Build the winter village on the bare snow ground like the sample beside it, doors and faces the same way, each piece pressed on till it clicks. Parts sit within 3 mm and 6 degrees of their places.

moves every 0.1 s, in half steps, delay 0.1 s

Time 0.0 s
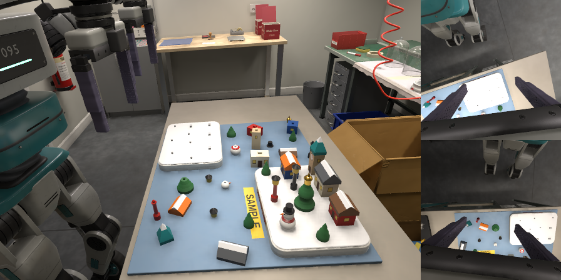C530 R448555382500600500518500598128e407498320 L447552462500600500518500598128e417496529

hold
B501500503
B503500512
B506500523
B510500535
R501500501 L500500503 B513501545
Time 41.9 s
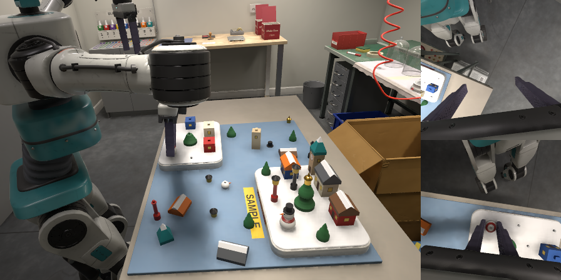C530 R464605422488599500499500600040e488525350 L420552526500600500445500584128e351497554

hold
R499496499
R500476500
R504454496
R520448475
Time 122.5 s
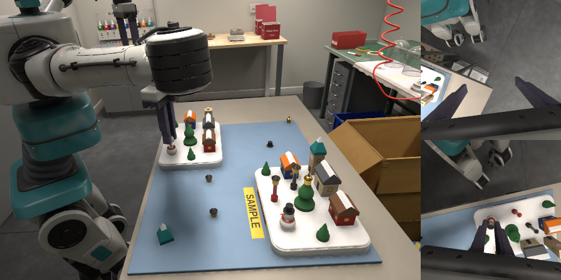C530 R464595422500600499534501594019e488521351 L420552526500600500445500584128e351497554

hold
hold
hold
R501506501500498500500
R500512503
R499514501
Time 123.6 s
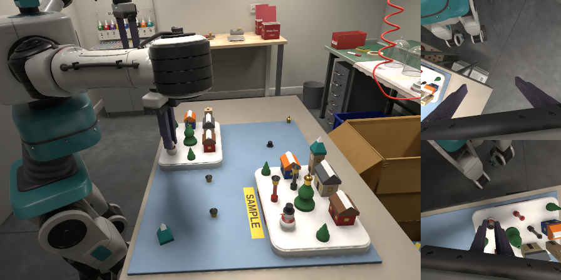C530 R464599422500600500533500594019e488523352 L419552526500600500445500584128e351497554

R500518500501500501500
hold
hold
R500510500
R500502500500500500511
R500500500
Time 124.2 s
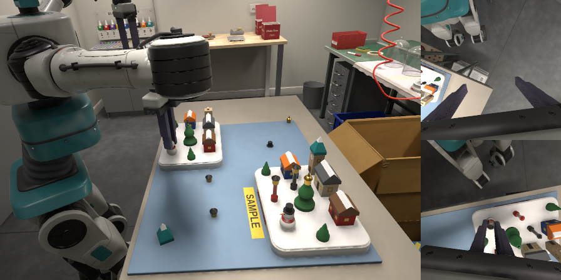C530 R464599422500600500533500594019e488523352 L419552526500600500445500584128e351497554

hold
hold
R500494500
R500472500
R500444500
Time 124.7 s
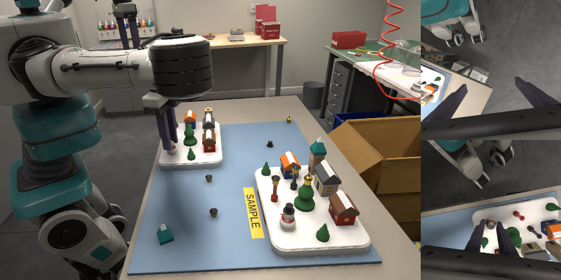C530 R464598422500600500533500594030e488522351 L420552526500600500445500584128e351497554

R500418500e493460496
R500402500e491454497
R500402500e492458500
R500410500e493464502
R500430500e496474504
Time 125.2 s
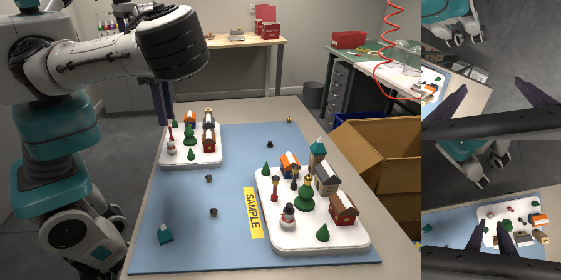C530 R464577422501600500533499594030e486513350 L420552526500600500445500584128e351497554

R500454500499500501500e497482506
R500478500
R499494501
hold
hold
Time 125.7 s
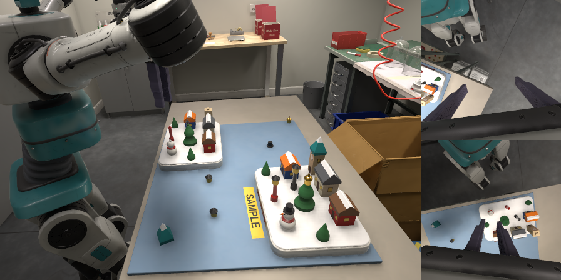C530 R464566422500600500533500594030e485509351 L420552526500600500445500584128e351497554

hold
R501500499
R503502497503502503500
R503504494504504507500
R503504491506506508500
R504506487507508510500e488528464
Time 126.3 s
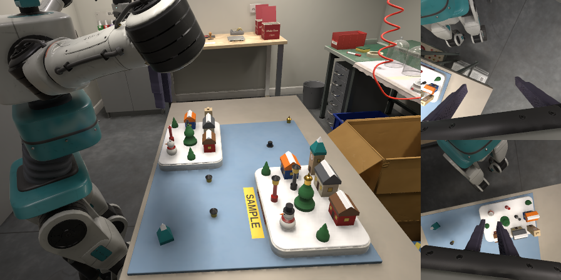C530 R465566421496600503535499593030e484511347 L420552526500600500445500584128e351497554

R505508483507510513500e485536458
R509508478509512514500e477540448
R512510473512514514500e466542440
R512512467512518514500e457540438
R513512460510520515500e448536435
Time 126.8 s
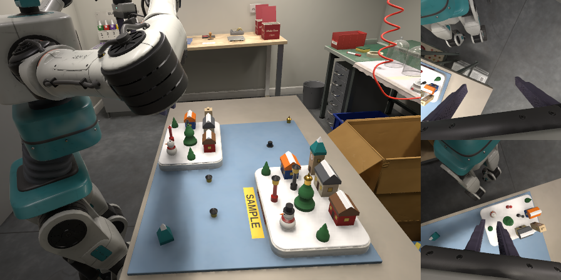C530 R467569414484598514548495588030e476522332 L420552526500600500445500584128e351497554

R515512451509522514500
R515514443509524511500
R516512436506526508500
R515512429504526507500e411504443 Le500500500
R512510423502526504500e402488449
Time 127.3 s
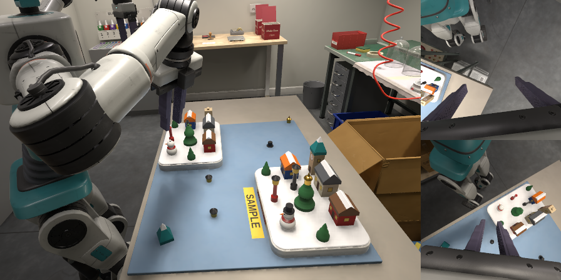C530 R472572398479594527567494574030e454528314 L420552526500600500445500584128e351497554

R507508416499526501500e398480456
R504502414496526499500e403476469
R502498414493526499500e406468477
R497496415489524498500e410456487
R495492418487522496500e416454496
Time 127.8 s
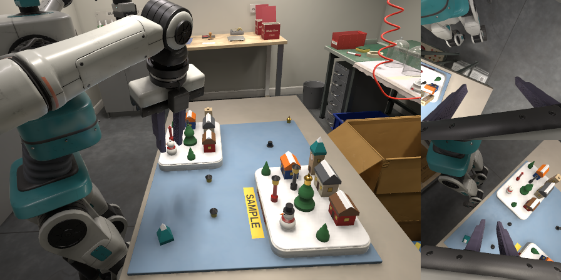C530 R473573377485595528582496557030e432522307 L420552526500600500445500584128e351497554

R491486422487518496500e421452502
R491484428487516496500e431450509
R491482437484514496500e447454513
R491482448487510496500e454460514
R490484458489508498500e461462515
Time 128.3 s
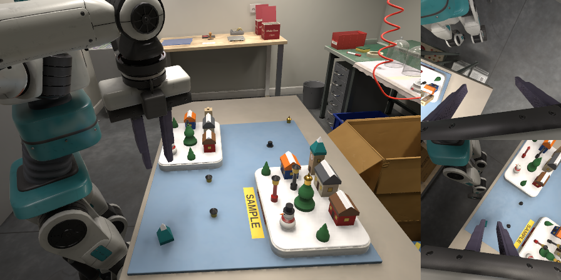C530 R470568356493598517590499543030e409507309 L420552526500600500445500584128e351497554

R490486466490506499500e469472512
R494490478493504499500e480482509
R498494487496502499500e489488506
R500498494
hold
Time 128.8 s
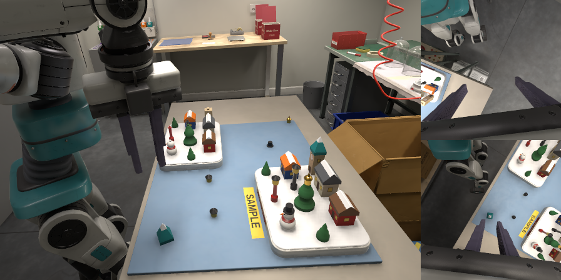C530 R469566350495599511592500540030e404502311 L420552526500600500445500584128e351497554

hold
R499520501500502500512e504520493
R499544501e504536487
R501566499e504530490
R501582499e504518493
R499586501
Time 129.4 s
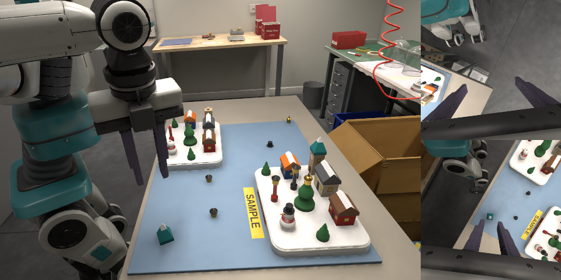C530 R469575350495599511592500539042e404507309 L420552526500600500445500584128e351497554

R499582501
R499570499
R499556499
R500542500
R500528500
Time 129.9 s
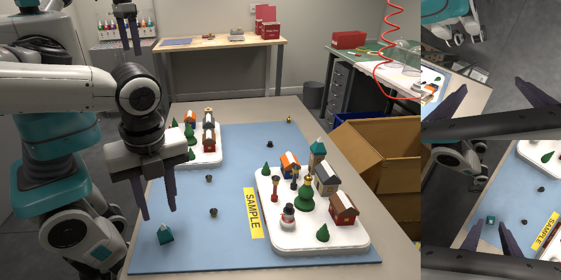C530 R468597350495599511592500539042e408509308 L420552526500600500445500584128e351497554

R501514499
hold
hold
hold
R500514500
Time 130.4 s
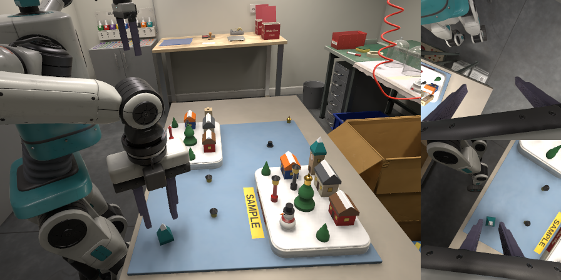C530 R468599350495599511592500539042e409509308 L420552526500600500445500584128e351497554

R500532500e511510497
R500546500e515512495
R500548500e520510497
R500538500
R500526500
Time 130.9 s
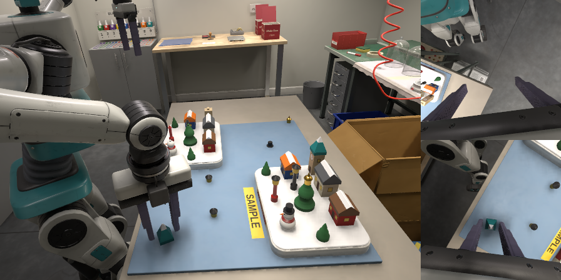C530 R468609350495599511592500539042e412511307 L420552526500600500445500584128e351497554

R500514500
hold
hold
R500498500500500500460
R500498500500500500460
R500500500500500500460
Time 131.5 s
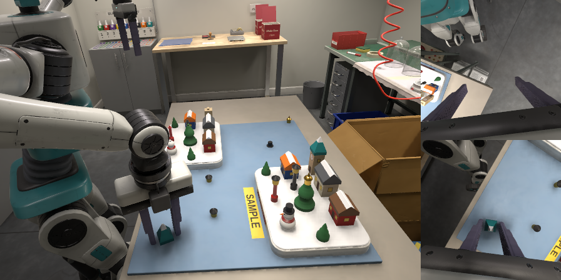C530 R468612350495599511592500539042e414512307 L420552526500600500445500584128e351497554

hold
hold
R500500500500500500490
R500496500500500500490
R499476501500502500490
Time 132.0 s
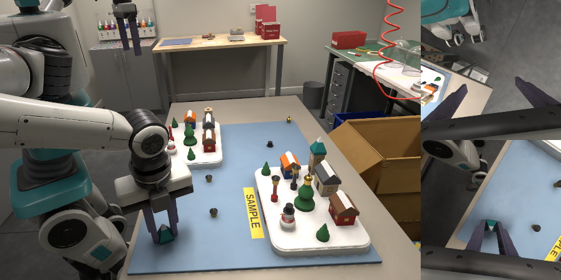C530 R468612350495599511592500539029e414512307 L420552526500600500445500584128e351497554

R500454506500504500500
R505432524500506500500
R510418542500508500500e504502501
R513424562500508500500
R517438579501508501500
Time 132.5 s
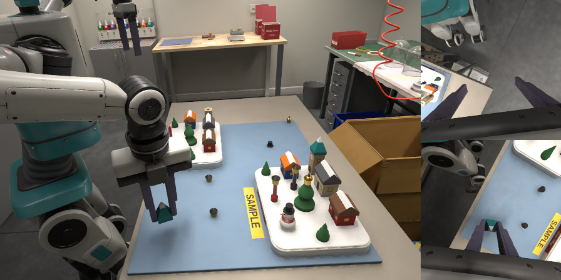C530 R470595357496599511594500534029e414511307 L420552526500600500445500584128e351497554

R520454593501510501500
R522466600501510501500
R522476603500510500500
R520484604501508499500
R520490604503508500500
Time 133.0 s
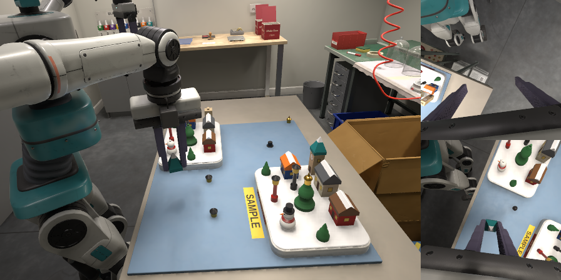C530 R475585380497599511597500526029e437515309 L420552526500600500445500584128e351497554

R522494603503510500500
R522496603500510500500
R523498604500510500500
R522500605501508499500e597552602
R520500604501508499500
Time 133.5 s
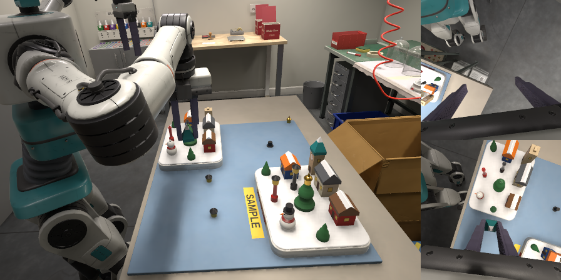C530 R481583408497599511598501517029e472533328 L420552526500600500445500584128e351497554

R520500604501508499500
R520502604501508499500
R522502603501510499500
R522502603501510499500
R520502601501508499500
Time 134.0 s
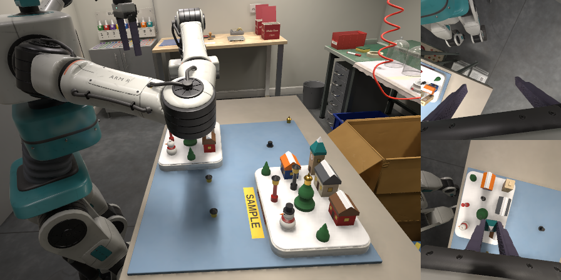C530 R487584437498599511600501509029e490541358 L420552526500600500445500584128e351496554

R520504598503508500500e518482586
R518504589503508500500e512476572
R516506573503506497500
R511508549
R506506525503502500500
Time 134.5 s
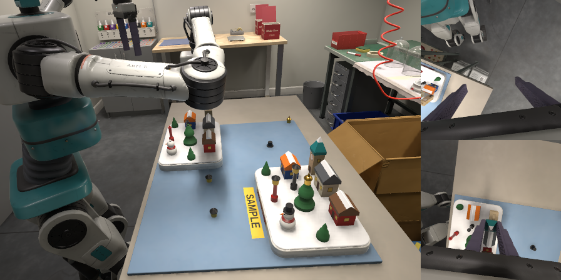C530 R492585462500599511600500501029e494539382 L420552526500600500445500584128e351497554

R503504511
R502502504
R500500503
hold
R500500500
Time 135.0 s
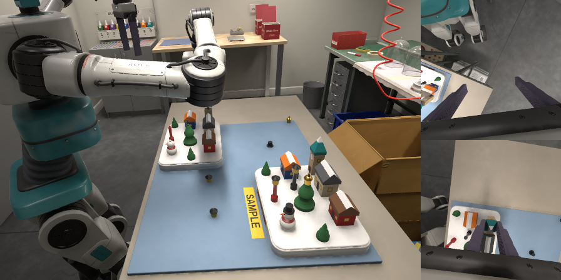C530 R493586466500599512600500500029e494540385 L420552526500600500445500584128e351497554

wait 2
R500506500
R501510499
R501512499
R500512500
R500512500
